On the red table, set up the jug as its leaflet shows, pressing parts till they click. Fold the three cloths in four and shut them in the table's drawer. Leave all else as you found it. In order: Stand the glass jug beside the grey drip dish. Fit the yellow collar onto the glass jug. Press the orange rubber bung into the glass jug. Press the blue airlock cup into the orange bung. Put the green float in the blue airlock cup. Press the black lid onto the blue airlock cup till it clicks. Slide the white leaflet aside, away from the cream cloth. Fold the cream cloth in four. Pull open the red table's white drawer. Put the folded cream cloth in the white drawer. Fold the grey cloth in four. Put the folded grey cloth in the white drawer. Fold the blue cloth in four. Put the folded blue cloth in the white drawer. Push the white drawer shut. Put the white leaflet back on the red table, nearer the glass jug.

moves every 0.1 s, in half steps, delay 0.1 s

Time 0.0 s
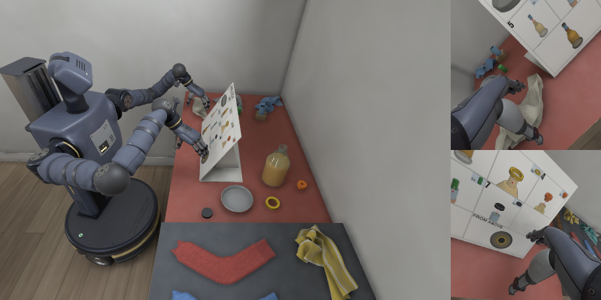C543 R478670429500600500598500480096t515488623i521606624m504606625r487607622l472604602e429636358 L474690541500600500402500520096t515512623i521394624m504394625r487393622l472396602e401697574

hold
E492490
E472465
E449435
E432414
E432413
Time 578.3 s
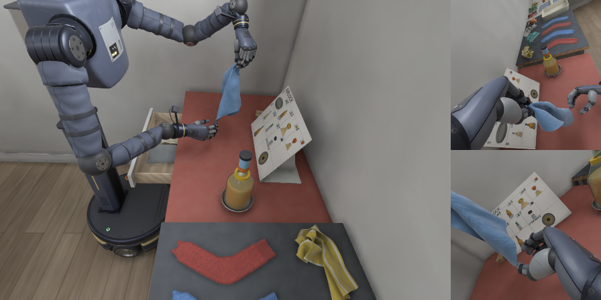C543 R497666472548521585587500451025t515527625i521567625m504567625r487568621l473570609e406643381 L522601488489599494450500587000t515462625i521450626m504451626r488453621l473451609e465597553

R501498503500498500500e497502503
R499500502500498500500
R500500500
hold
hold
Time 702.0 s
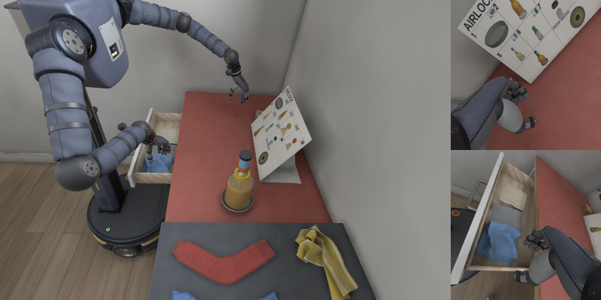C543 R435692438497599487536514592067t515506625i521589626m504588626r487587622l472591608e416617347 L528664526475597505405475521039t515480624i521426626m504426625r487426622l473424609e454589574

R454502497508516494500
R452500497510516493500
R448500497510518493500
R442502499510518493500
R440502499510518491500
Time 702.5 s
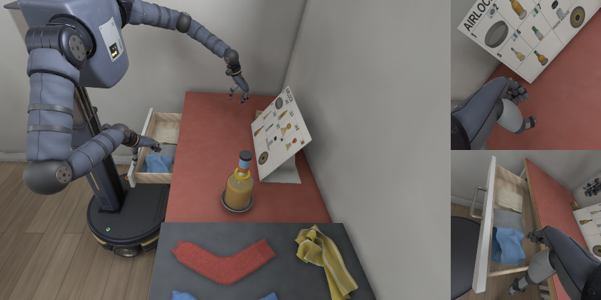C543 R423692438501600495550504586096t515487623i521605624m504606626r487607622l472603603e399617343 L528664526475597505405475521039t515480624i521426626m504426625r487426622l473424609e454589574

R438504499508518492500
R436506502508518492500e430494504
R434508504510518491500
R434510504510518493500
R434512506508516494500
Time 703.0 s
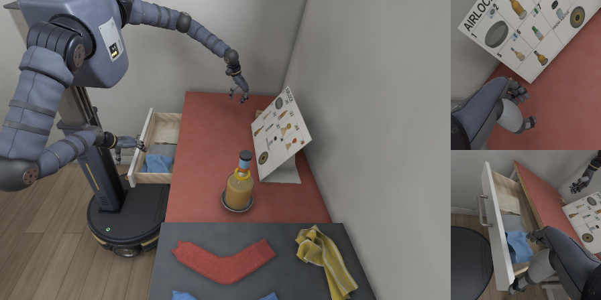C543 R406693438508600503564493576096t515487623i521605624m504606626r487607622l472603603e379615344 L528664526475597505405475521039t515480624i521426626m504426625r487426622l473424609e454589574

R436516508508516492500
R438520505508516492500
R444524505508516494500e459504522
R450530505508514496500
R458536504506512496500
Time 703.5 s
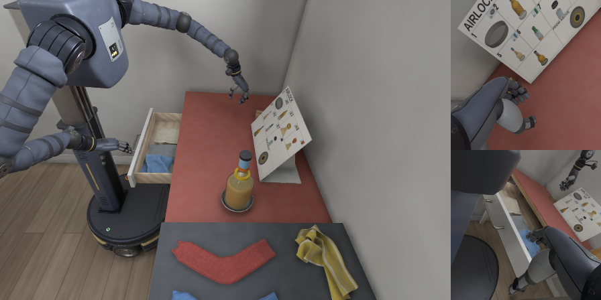C543 R389698440515598509575483564096t515487623i521605624m504606626r487607622l472603603e363614349 L528664526475597505405475521039t515480624i521426626m504426625r487426622l473424609e454589574

R468542502506512496500
R474546501506512496500
R482550501504510496500
R490552501504508496500
R498550498504506498500
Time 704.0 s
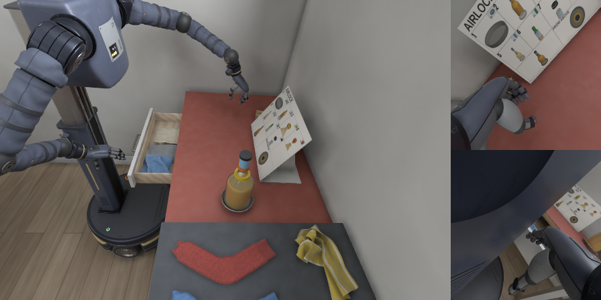C543 R381710441520597512580476555096t515487623i521605624m504606626r487607622l472603603e359620357 L528664526475597505405475521039t515480624i521426626m504426625r487426622l473424609e454589574

R502548498502504500500
R508544500
R510540499
R512536499500500500500
R510532501
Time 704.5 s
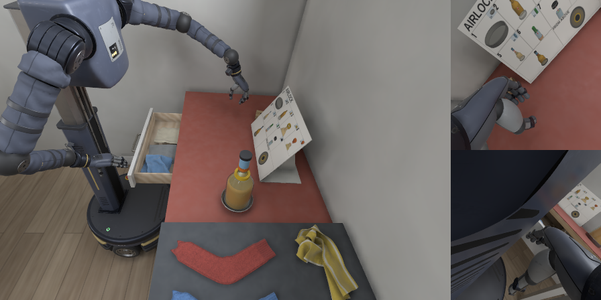C543 R382722440522597513582474552096t515487623i521605624m504606626r487607622l472603603e361626364 L528664526475597505405475521039t515480624i521426626m504426625r487426622l473424609e454589574

R506520500
hold
hold
hold
R504498492
R507498484
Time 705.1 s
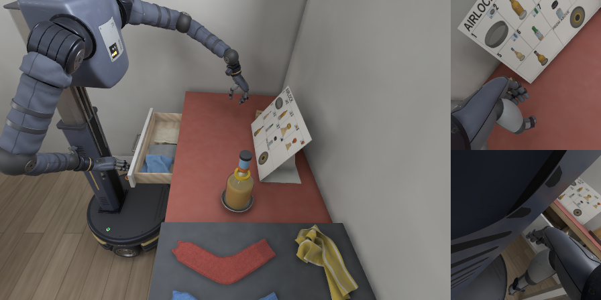C543 R383727440522597514582474552096t515487623i521605624m504606626r487607622l472603603e362629366 L528664526475597505405475521039t515480624i521426626m504426625r487426622l473424609e454589574

R509500481
R511500481502500498500
R513500481
R515502481
R515502489502500498500
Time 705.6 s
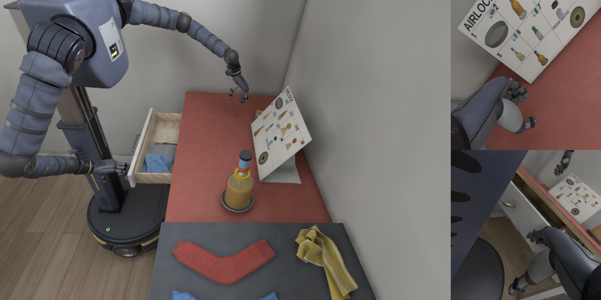C543 R386726436523596514581473552096t515487623i521605624m504606626r487607622l472603603e364628363 L528664526475597505405475521039t515480624i521426626m504426625r487426622l473424609e454589574

R518502497
R522502501
R524502501502500498500r500501499
R526502501502500496500l498503499
R526502501l497503498
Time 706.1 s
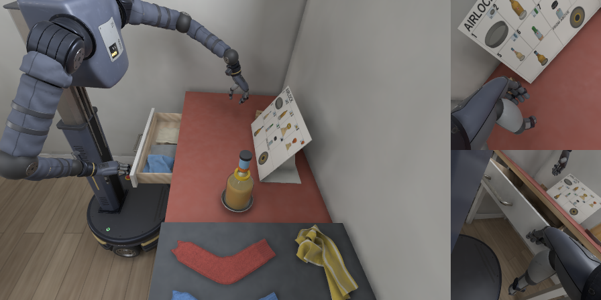C543 R390727435524596516581471551096t515487623i521605624m504606626r488606622l473603603e366628362 L528664526475597505405475521039t515480624i521426626m504426625r487426622l473424609e454589574

R526502501502502498500l497503498
R528502500
R530502500502500498500l497504498
R532502500502500496500l496504498
R530502502502502496500
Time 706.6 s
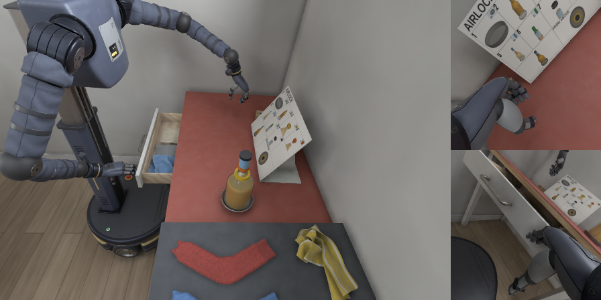C543 R397727435527595517580468551096t515487623i521605624m504606626r488607621l473604602e369629362 L528664526475597505405475521039t515480624i521426626m504426625r487426622l473424609e454589574

R532500504502504496500l497502499
R532500504502506496500
R532500504502506496500l498501499
R532502504502506498500l498501500
R534502504504508498500
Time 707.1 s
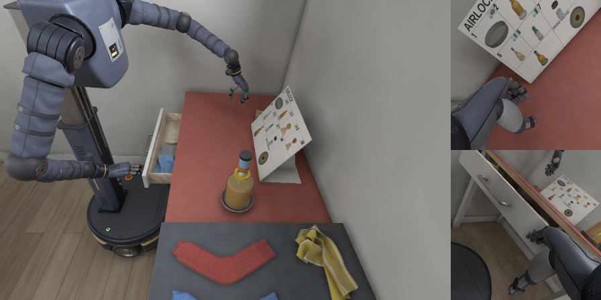C543 R404728436531594517581465548096t515487623i521605624m504606626r488607621l472605602e371631363 L528664526475597505405475521039t515480624i521426626m504426625r487426622l473424609e454589574

R534502504504508496500l497502499
R534502504502508496500r499501500l498500500
R532502504502508496500
R532502504502508496500r499501500l499500499
R534502506502508496500r499502500
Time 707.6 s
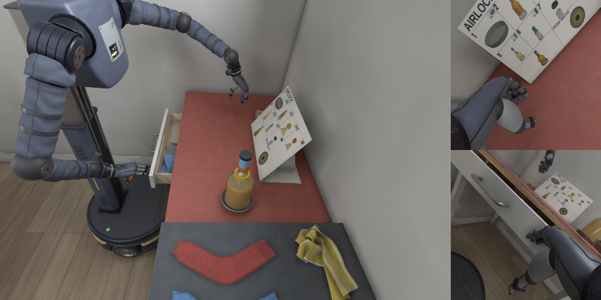C543 R412728437535592518582461541096t515487623i521605624m504606626r488606622l471605602e373633366 L528664526475597505405475521039t515480624i521426626m504426625r487426622l473424609e454589574

R534504504502508498500r498503500l501500500
R534504504502508498500l501502500
R532502504502506496500r498504499
R532502506500506496500l501499501
R532502504500508498500
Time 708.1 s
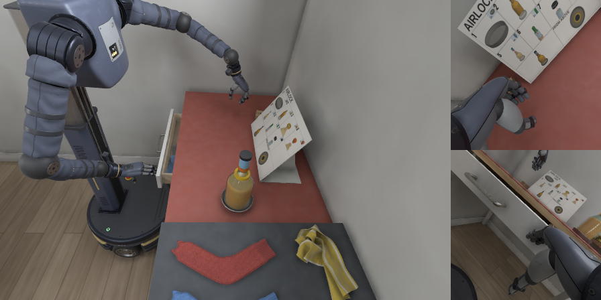C543 R420729438539591517583458536096t515487623i521605624m504606626r488605622l471606601e374636369 L528664526475597505405475521039t515480624i521426626m504426625r487426622l473424609e454589574

R532502504502508498500r498505499
R530502504502506496500
R530502504502506496500r498505498
R528500504502506496500r498505498
R528500504500506496500r498506498
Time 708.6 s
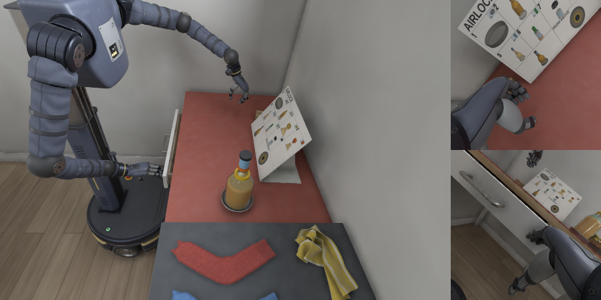C543 R428729440542589515584455530096t515487623i521605624m504606626r488605622l472604602e376638372 L528664526475597505405475521039t515480624i521426626m504426625r487426622l473424609e454589574

R526500505500506498500
R526500503502506498500
R524502503502506496500r499506498
R524502503
R522500503500504498500
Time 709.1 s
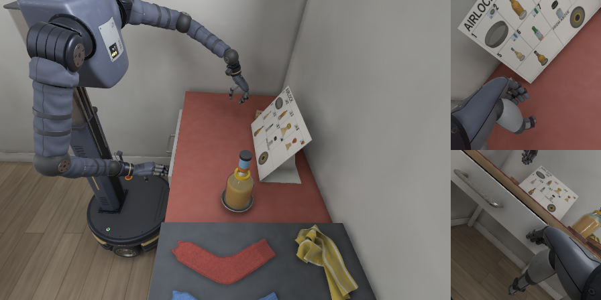C543 R434730441546588514584452526096t515487623i521605624m504606626r487606622l472604602e378640376 L528664526475597505405475521039t515480624i521426626m504426625r487426622l473424609e454589574

R520500503500504498500
R518500503500504498500
R516500503500504498500r499505498
R516500503500504498500
R512500501
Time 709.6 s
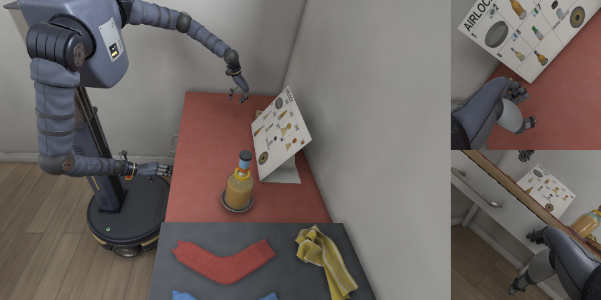C543 R439730441548587512584451523096t515487623i521605624m504606626r487608621l472604602e379641378 L528664526475597505405475521039t515480624i521426626m504426625r487426622l473424609e454589574

R508500502r500503499
Rr501497501
Rr501496502
Rr501496501
hold
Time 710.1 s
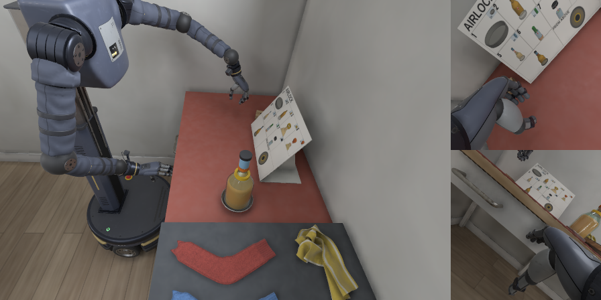C543 R441730442548587512584450522096t515488623i521605624m504606626r487609621l472604602e380641379 L528664526475597505405475521039t515480624i521426626m504426625r487426622l473424609e454589574

R500500500r500499500
R502500500
R506500500
R508500500
R508500500
R506500500
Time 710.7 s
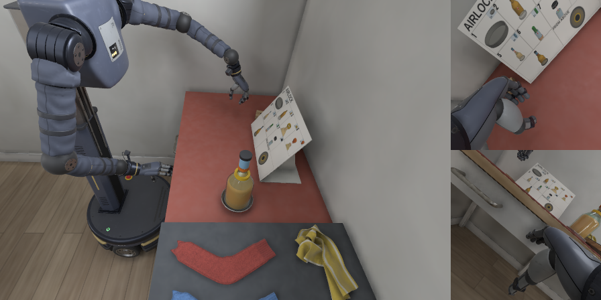C543 R442730442548587512584450522096t515488623i521605624m504606626r487607621l472604602e381642379 L528664526475597505405475521039t515480624i521426626m504426625r487426622l473424609e454589574

R506500502
hold
hold
hold
R486498493500498502500
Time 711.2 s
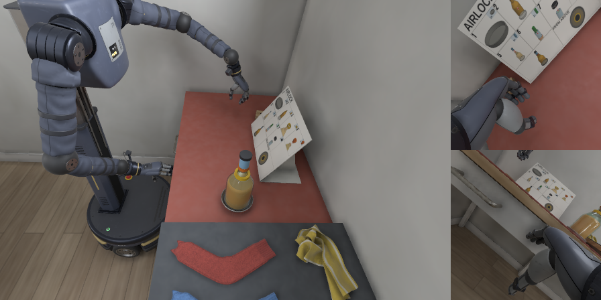C543 R443730442548587512584450522096t515488623i521605624m504606626r487606621l472604602e381642379 L528664526475597505405475521039t515480624i521426626m504426625r487426622l473424609e454589574

R471496488498496504500
R461496482498492506500
R457496482498492506500
R455494478496492506500
R455492476496490508500
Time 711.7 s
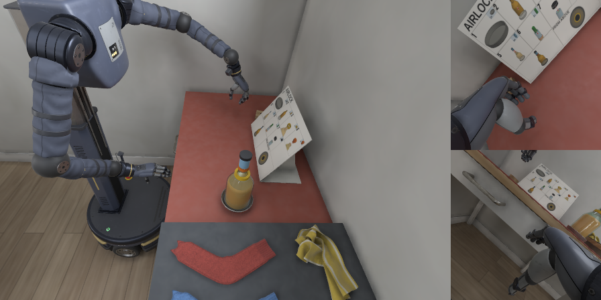C543 R434729438544589513585454527096t515488623i521605624m504606626r487607621l472604602e378639374 L528664526475597505405475521039t515480624i521426626m504426625r487426622l473424609e454589574

R452488473496488508500
R454486470494488508500
R454484468495488510500
R458482464497488510500
R458478462497488510500
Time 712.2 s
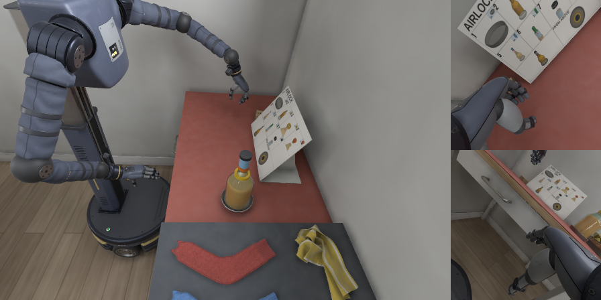C543 R421726430534593513585463538096t515488623i521605624m504606626r487607621l472604602e374631362 L528664526475597505405475521039t515480624i521426626m504426625r487426622l473424609e454589574

R460476460494488508500
R462476458495486510500
R466476458497486510500
R468474460497488510500
R470474462496490508500
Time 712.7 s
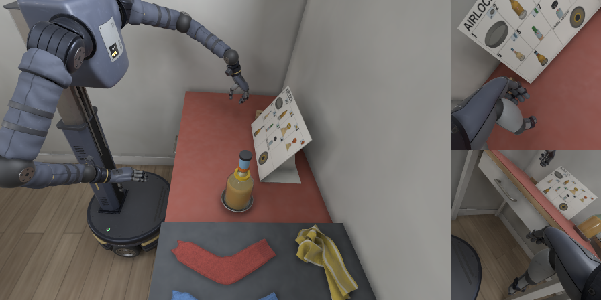C543 R410719419524596513582473550096t515488623i521605624m504606626r487607621l472604602e374620349 L528664526475597505405475521039t515480624i521426626m504426625r487426622l473424609e454589574

R474476463496490508500
R476478465496490508500
R478480467496490508500
R480482473496492506500
R489488485
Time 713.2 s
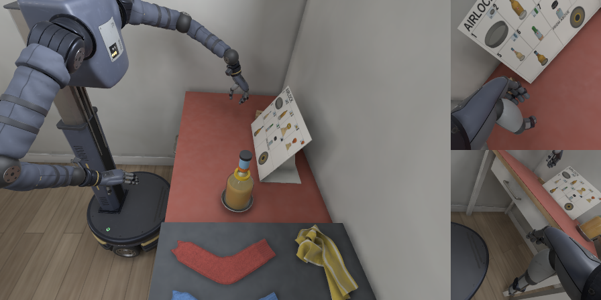C543 R403713409515598511579481558096t515488623i521605624m504606626r487607621l472604602e376609340 L528664526475597505405475521039t515480624i521426626m504426625r487426622l473424609e454589574

hold
R498500500
hold
hold
hold
E502491
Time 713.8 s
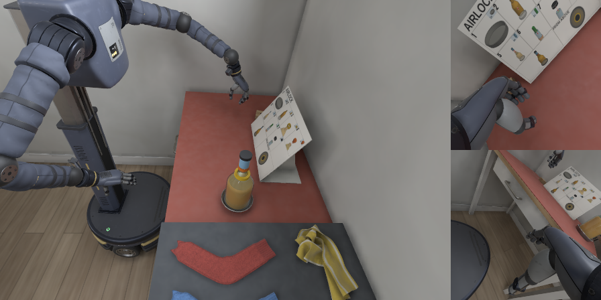C543 R402712408514598511579482559096t515488623i521605624m504606626r487607621l472604602e377607338 L528664526475597505405475521039t515480624i521426626m504426625r487426622l473424609e454589574

E509467
E519435
E527410
E529404
E524420
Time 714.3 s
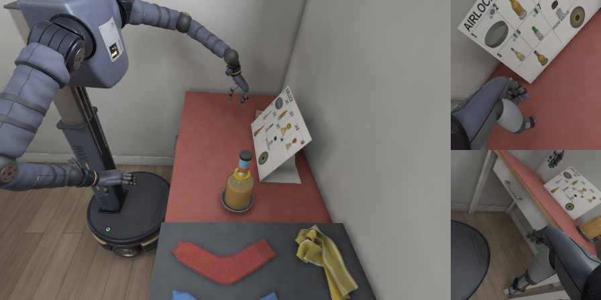C543 R402712408515598511579482559096t515488623i521605624m504606626r487607621l472604602e377607338 L528664526475597505405475521039t515480624i521426626m504426625r487426622l473424609e454589574

E515450
hold
hold
hold
hold
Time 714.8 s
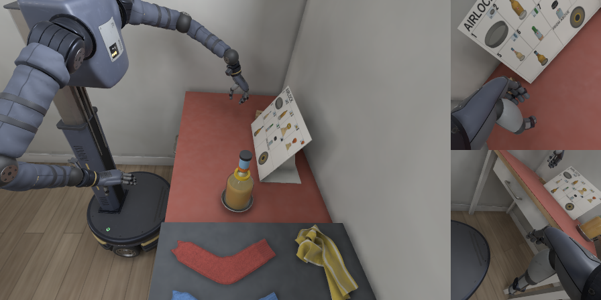C543 R402712408515598511579482559096t515488623i521605624m504606626r487607621l472604602e377607338 L528664526475597505405475521039t515480624i521426626m504426625r487426622l473424609e454589574

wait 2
Lt500501500i500499500
Lt500505501i500493501m500497501r500502499
Lt500516502i501482502m500487502r501517491l501509499
Lt500525500i502477500m501477501r502530473l505527488
Lt500525497i502480498m502473499r502529456l507537467
Lt500517497i502485497m502481498r502515456l504525458
Li501492498r501504477l502509468
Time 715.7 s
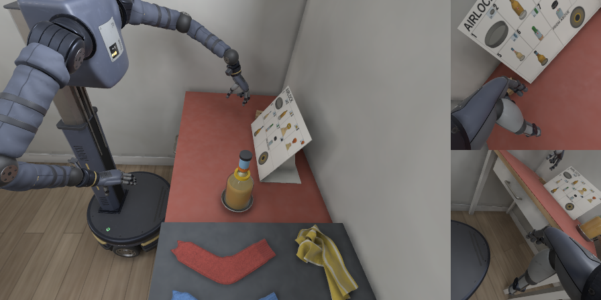C543 R402712408515598511579482559096t515488623i521605624m504606626r487607621l472604602e377607338 L528664526475597505405475521086t515504625i523402626m505404627r489457593l477453594e454589574

Ll500500484
Lm500499500r500500498
L500494500t500494501i500508501m500506500r500499496l500499497
L502480502502496504500t500488501i500515501m500512500r500499497
L504464504501490506500t500486501i500514500m500512500e508480499
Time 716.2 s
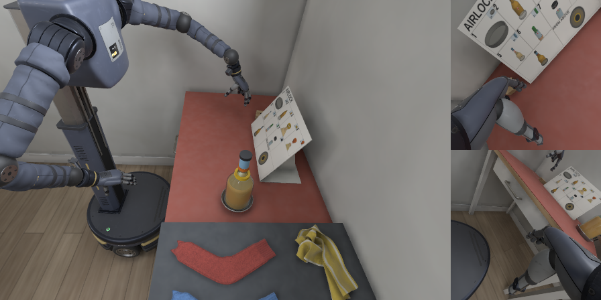C543 R402712408515598511579482559096t515488623i521605624m504606626r487607621l472604602e377607338 L528664526475597505405475521096t515511623i524397625m506396625r490460568l479461561e454589574

L504454504499486508500t500487500i500511500m500512500e508474501
L504448504499486508500t500487500i500511500m500512500e508474501
L504444504501484508500t500494500i500506500m500512500e510472499
L506440505501482510500t500494500i500505500m500505500
L505438507499482510500t500499500i500501500m501500500
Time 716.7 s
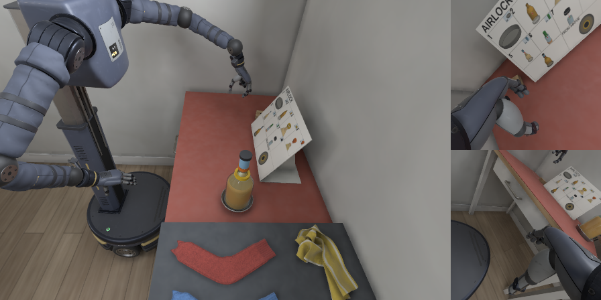C543 R402712408515598511579482559096t515488623i521605624m504606626r487607621l472604602e377607338 L528652527468595502406468509059t515491624i524418625m506416625r490460566l479461560e456582574

L505436507499482510500t500494500i500503500m500501500r500500499l500500499
R500500500 L505436507501482510500t500498500i500501500m500502500r500500499
L505436507501484510500t500495500i500503500m500503500
L506438505499484510500t500501500i500499500m500501500r500500501
L504440504499484510500t500501500i500499500r500500501l500500501
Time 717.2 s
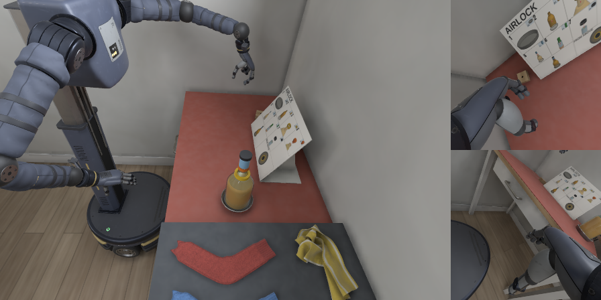C543 R402712408515598510579482559096t515488623i521605624m504606626r487607621l472604602e377607338 L530634528460592496409460493051t515486624i524420625m506419625r490460566l478461559e459575573

L504444504501484510500i500499500
L503448506501484508500
L504454504501486508500
L502464504499490506500
L502480502e504484496
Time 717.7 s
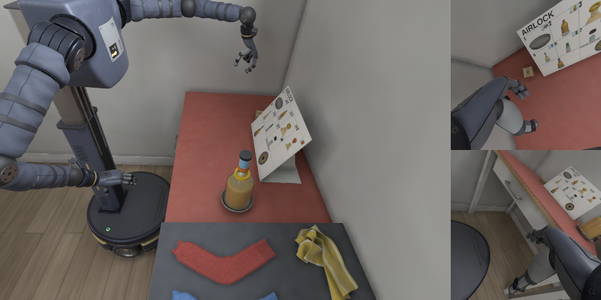C543 R402712408515598510579482559096t515488623i521605624m504606626r487607621l472604602e377607338 L530619529454588489414453480052t515487624i524420625m506420625r490460566l478461560e461569570

hold
hold
hold
B504500494
B513500480
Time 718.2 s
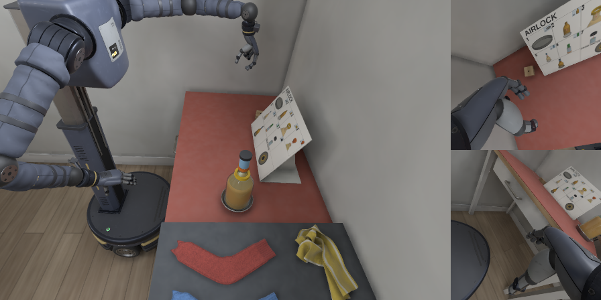C543 R402712408515598511579482559096t515488623i521605624m504606626r487607621l472604602e377607338 L531617530453587488415451478052t515487624i524420625m506420625r490460566l478461560e462567570

B524499463
L508504495 B534498449
L510506492 B540498440
B543498436
R498500498 L500500498 B543497435
